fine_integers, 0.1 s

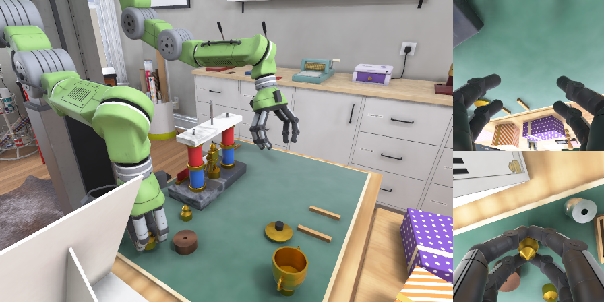R 584 -260 38, 0 0 -100, -95 30 0, 0, tips 19 -6 147, 18 6 147, -18 5 147, -18 -8 146. L 670 150 113, 38 -20 -90, 48 88 0, 68, tips 18 42 146, 18 -42 146, -18 -42 147, -18 42 146. Base. Camera 935 -497 424, -50 74 -45, 83 56 -1
58359,-25953,3815,18579,-25324,28,0,1852,-623,14678,1842,622,14696,-1842,492,14680,-1842,-801,14648,66983,15049,11271,6664,26202,-1478,6777,1800,4184,14627,1842,-4193,14621,-1842,-4189,14663,-1842,4166,14648,0,0,0

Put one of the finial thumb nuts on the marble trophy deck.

58270,-25855,8058,18569,-25304,4,0,1838,210,14294,1842,-685,14102,-1842,-703,14099,-1842,248,14158,66944,15071,11299,6662,26197,-1478,6778,1802,4199,14627,1842,-4240,14617,-1842,-4191,14665,-1842,4215,14650,2,2,1
